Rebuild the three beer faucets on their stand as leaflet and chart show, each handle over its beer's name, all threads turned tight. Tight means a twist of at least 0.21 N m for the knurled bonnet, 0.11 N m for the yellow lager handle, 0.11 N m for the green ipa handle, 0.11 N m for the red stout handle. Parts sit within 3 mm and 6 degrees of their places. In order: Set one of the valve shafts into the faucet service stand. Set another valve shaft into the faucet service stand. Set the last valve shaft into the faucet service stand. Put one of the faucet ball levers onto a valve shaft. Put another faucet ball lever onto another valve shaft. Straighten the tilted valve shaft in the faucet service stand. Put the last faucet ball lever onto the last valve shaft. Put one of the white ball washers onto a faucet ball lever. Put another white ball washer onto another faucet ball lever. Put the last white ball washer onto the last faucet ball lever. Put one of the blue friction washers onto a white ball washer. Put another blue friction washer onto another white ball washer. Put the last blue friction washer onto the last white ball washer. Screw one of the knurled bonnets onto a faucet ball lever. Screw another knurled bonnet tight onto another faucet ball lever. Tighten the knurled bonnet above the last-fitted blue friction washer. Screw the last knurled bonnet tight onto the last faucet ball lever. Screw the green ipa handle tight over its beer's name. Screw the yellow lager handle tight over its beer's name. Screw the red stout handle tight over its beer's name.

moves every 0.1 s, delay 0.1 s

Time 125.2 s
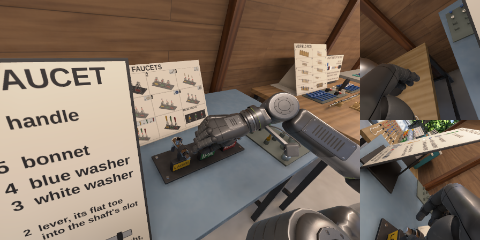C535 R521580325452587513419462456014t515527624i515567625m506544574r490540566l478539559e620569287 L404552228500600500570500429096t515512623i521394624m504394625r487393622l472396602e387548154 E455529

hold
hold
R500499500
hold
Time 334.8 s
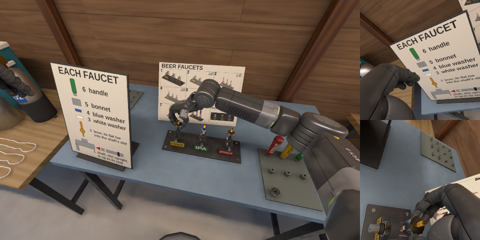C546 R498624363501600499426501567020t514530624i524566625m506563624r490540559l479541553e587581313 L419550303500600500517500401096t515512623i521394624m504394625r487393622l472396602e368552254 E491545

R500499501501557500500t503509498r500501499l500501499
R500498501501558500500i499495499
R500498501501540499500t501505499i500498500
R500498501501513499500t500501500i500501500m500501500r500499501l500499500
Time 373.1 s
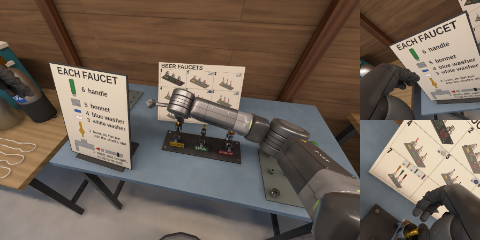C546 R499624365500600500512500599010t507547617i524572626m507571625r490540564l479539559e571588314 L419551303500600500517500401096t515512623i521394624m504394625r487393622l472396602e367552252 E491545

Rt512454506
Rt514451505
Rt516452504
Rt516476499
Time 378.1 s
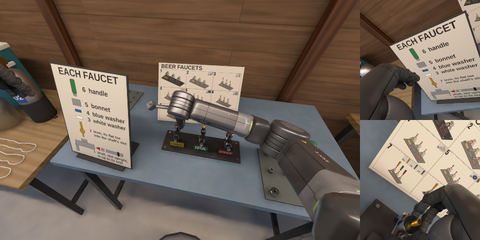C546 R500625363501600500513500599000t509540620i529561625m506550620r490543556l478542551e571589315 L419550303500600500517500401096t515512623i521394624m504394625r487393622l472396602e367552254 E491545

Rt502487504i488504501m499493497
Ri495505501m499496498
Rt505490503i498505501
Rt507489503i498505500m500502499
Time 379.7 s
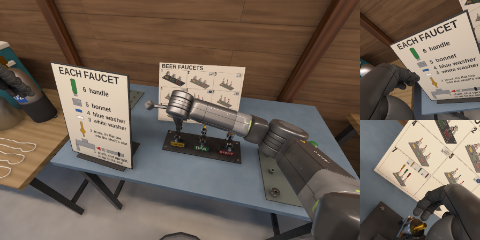C546 R498624363500600500510500599034t515522624i524571625m506571625r490540566l479539559e571589315 L419551303500600500517500401096t515512623i521394624m504394625r487393622l472396602e368552253 E491545

R501499500500474500500t500501500i500499500m500499500r499500500l500500501
R502499500500459500500t501513497i499494499m500495499r500500499l500500499
R503499501500450501500t499498501i501503501m500503501r500500501l500500501e535487494
R503498501501451501500r500500501
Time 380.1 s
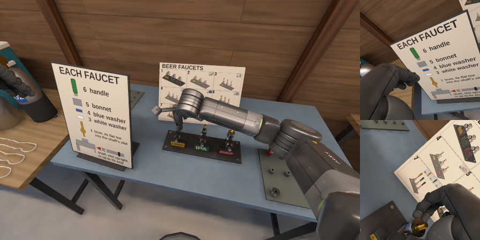C546 R498625363501600499471501596024t518527624i523565625m506566624r490540565l479539559e578588314 L419551303501600500517500401096t515512623i521394624m504394625r487393622l472396602e368552254 E491545

R503498502501467501500t496497501i501504501
hold
R499498499500497501500t500500499
Rt501506499i500496499m500498500
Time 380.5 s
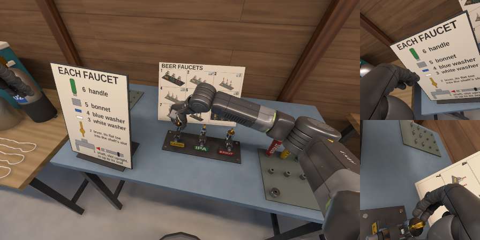C546 R498624363501600500437500578031t514523625i524569626m506569625r490540566l479539560e585584312 L419550303500600500517500401096t515512623i521394624m504394625r487393622l472396602e368552253 E491545

R501499498t501507500i500494500m500496501
Rt501501500m500496500
Ri500495500m500495500
Ri499499500m500494500
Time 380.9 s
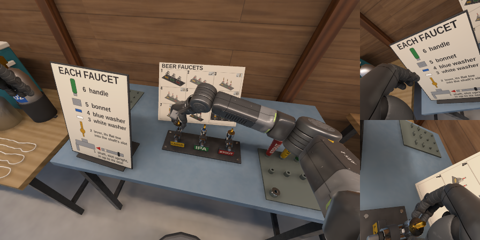C546 R498624363500600500437500578025t514525625i524565626m506565625r490540566l479539560e586584312 L419550303500600500517500401096t515512623i521394624m504394625r487393622l472396602e368552254 E491545

hold
hold
Rt502518495i499490497m499493496r500500499l500500499
Rt503532489i498483494m499487493r500500497l501500497
Rt504533487i498482493m499486492
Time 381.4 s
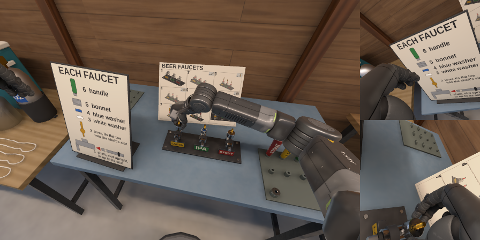C546 R498624363500600500437500578022t515526624i523564626m506561626r490540566l478539560e586584312 L419551303500600500517500401096t515512623i521394624m504394625r487393622l472396602e368552253 E491545

R500498499500501500500r500500497l501501497
R500498499500509500500t505531488i497482493r500500497
R500498499500517500500m500487494r500500497l500500498
R500498499500522500500t506535485i496479492m500485493r500500497l500500498
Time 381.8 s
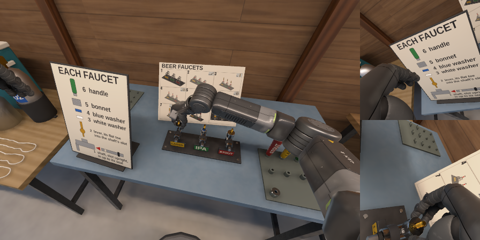C546 R498624363500600500440500580018t513528624i525563625m505559624r490540562l479540556e585584312 L419550303500600500517500401096t515512623i521394624m504394625r487393622l472396602e368552253 E491545

R500498499500523500500t508539482i495478491m500483492l500500498
R500498499500523500500t511542479i494477490m499481490r500501497l500501498
R500498499500523500500l500501498
R500498499500523500500t514542479l500501498e483502505
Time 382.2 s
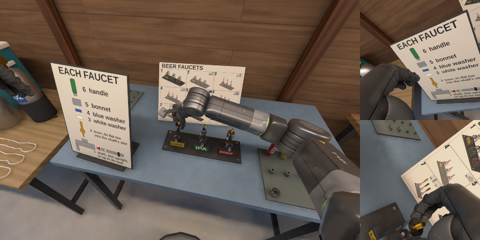C546 R498624363500600500467500594017t509528623i524562625m507560624r490540559l479540553e581587313 L419551303500600500517500401096t515512623i521394624m504394625r487393622l472396602e368552253 E491545

R501498500500523500500i499476490m502483491r500501499
R501498500500523500500
R500498500500522500500
R497498499500514500500m495481489r499501499
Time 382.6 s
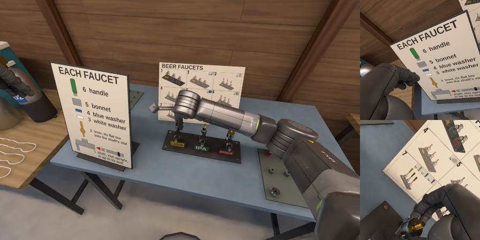C546 R499624363500600500498500600016t511528624i528560625m510559625r490541557l478541551e575588315 L419551303500600500517500401096t515512623i521394624m504394625r487393622l472396602e368552254 E491545

Rt515542478
hold
Rt519542478r500501499
hold
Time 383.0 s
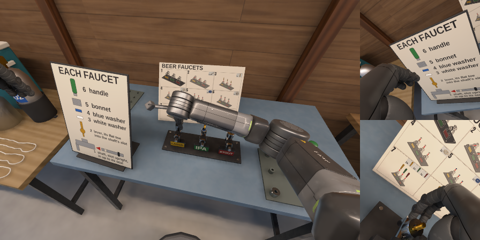C546 R499624363500600500511500599015t507529623i528559625m508559624r490542556l478541551e571589315 L419551303500600500517500401096t515512623i521394624m504394625r487393622l472396602e368552254 E491545

Rt511523493i494489496m498490496
Rt499500500i500499500m501500500r500499500
Rt500499500i501500500m501501500
Rt501499500i501501500m501501500
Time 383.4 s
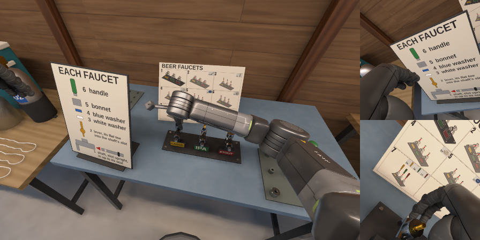C546 R499624363500600500511500599018t506527623i528560625m508560625r490542556l478541551e571589315 L419551303500600500517500401096t515512623i521394624m504394625r487393622l472396602e368552254 E491545

Rt501500499i500502499m500502499
Rt501499499i500503499m500502499
Rt505495500i499509500m500509500r500499502l500500502
Rt508493501i498510501m498511501r500499506l500499503
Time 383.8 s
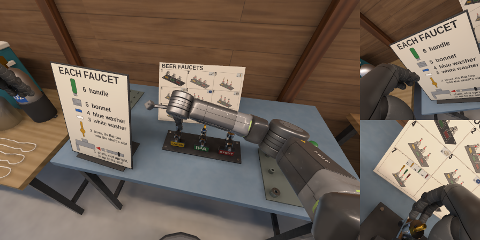C546 R498624363500600500510500599024t506524623i529562624m509563624r490542556l478541551e571589315 L419551303500600500517500401096t515512623i521394624m504394625r487393622l472396602e368552253 E491545

Rt509495502i497508501m498508501r500499505l501498506
Rt505500501i497504500
Rr500500502l500500503
Ri498500500r500500502l500500502
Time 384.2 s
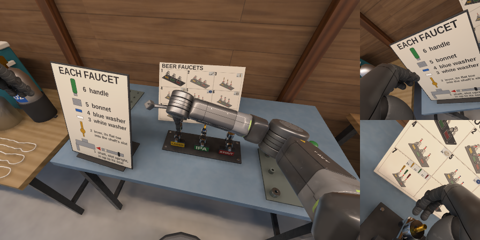C546 R498624363500600500510500599037t515520624i525572625m507573625r490540562l479539557e571589315 L419551303500600500517500401096t515512623i521394624m504394625r487393622l472396602e368552253 E491545

Rt500501500r500500502l500500502
Rr500500502
Rr500500502
Rr500500502
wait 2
R502500499
hold
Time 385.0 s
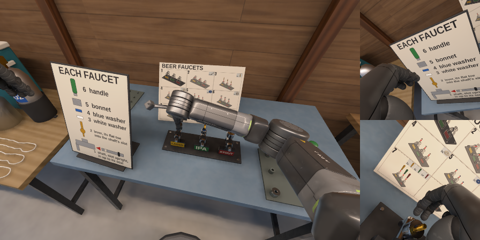C546 R498624363500600500510500599036t515521624i524572625m507573625r490540566l478539559e571589315 L419551303500600500517500401096t515512623i521394624m504394625r487393622l472396602e368552253 E491545

hold
hold
R501498500500497500500
R501498500500490500500t501512498i500495499m500494498r500500499l501500499
R501498500500474500500t500502500i500499500m500498500r500499500l501500500
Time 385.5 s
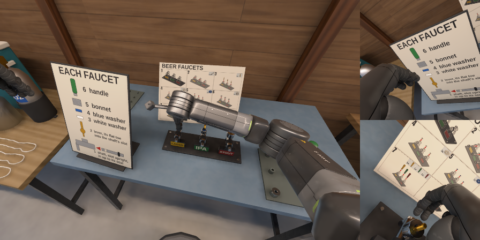C546 R498624363500600500509500600036t515521624i524572625m507573625r490540566l478539559e572589315 L419551303500600500517500401096t515512623i521394624m504394625r487393622l472396602e368552253 E491545

R501499499500459500500t500509498i500497499m500497499r500500499e532490495
R502499499500450500500t501524493i499491498m499491497r500501498l500500498
R502499500500451501500t503536486i498484495m499485494r500500497
R502497502500467502500t501528489i499489497m499490496r500500497l501500497
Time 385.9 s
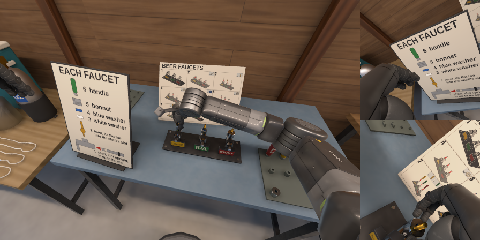C546 R498624363501600499462501593024t517527623i523566624m506566623r490540565l479539559e582585314 L419550303500600500517500401096t515512623i521394624m504394625r487393622l472396602e368552254 E491545

Rt501536482i498484494m500487494r500500497
R501497503501499501500t499535483i498483494r500500497l501500498
R500497503501508500500t498538481i497479493m500483493r500500497l500500498
R500497503501517500500l500500498
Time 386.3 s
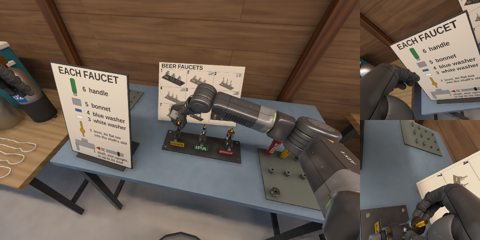C546 R498624363500600499438500578019t521530623i523566624m506564623r490540561l479540555e586584313 L419550303500600500517500401096t515512623i521394624m504394625r487393622l472396602e368552254 E491545

R501497503500522500500r500501497l500500498
R502498503500524500500t499539480i498480493l500501498
R502498504501524500500
R503498504501524500500t501540480i498482493r499501499l500501499e486501504
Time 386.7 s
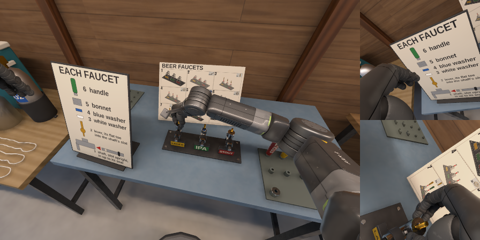C546 R498624363500600499459501591020t518529623i523564624m506564624r490541558l479540553e582586314 L419550303500600500517500401096t515512623i521394624m504394625r487393622l472396602e368552254 E491545

R504498504501524500500
R505498504500524500500
R505498504500525500500t507540480i497484494r500501499l500501499
R506498504501524499500
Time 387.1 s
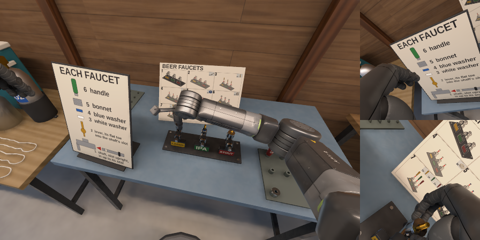C546 R498625363499600499489501599019t511529623i524562624m507565624r490542557l478541552e577588315 L419551304500600500517500401096t515512623i521394624m504394625r487393622l472396602e369552254 E491545

R505498503501516499500t511540480i497485494m498480491r500501499
hold
Rt514540480
hold
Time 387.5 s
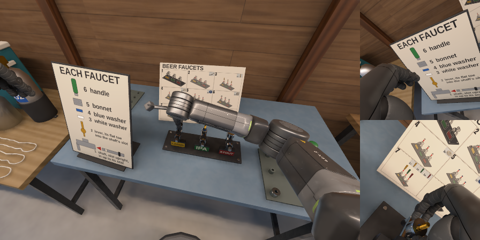C546 R498625363500600500509500600018t509530623i524562624m505565624r490542556l478542551e572589315 L419551304500600500517500401096t515512623i521394624m504394625r487393622l472396602e369552254 E491545

Rt515540479m500482491r500501500
Rt508522493i498492497m500491496
Rt499500500i500499500m501500500r500499500
Rt499499500i500501500m500501500r500499500
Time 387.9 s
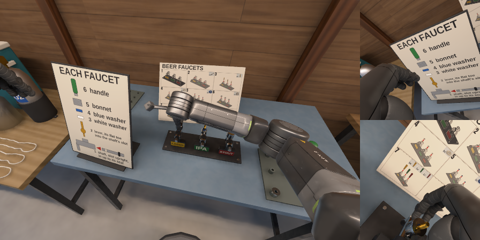C546 R498625363500600500509500600019t510529623i524562624m504564624r490543556l478542551e572589315 L419551304500600500517500401096t515512623i521394624m504394625r487393622l472396602e369552254 E491545

Rt499500499i500501500m500502500
R503498501t499501499i500502500m500503500
Rt499500499i500503500m500504500
Rt502496500i500507501m500507501r500499503l500499503
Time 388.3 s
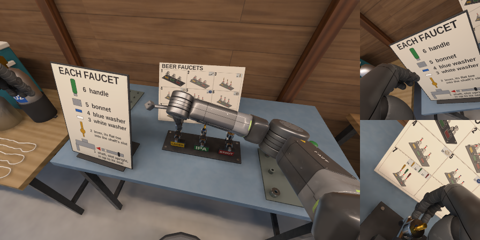C546 R498625363500600500510500599026t510524623i524564624m505566624r490542556l478542551e571589315 L419551303500600500517500401096t515512623i521394624m504394625r487393622l472396602e368552254 E491545

Rt504496501m501505501r500499504
Rt506497501i500504501r500497504l501498506
Rt504499501i499502500r500499506l500499503
Rt502501500l500500503
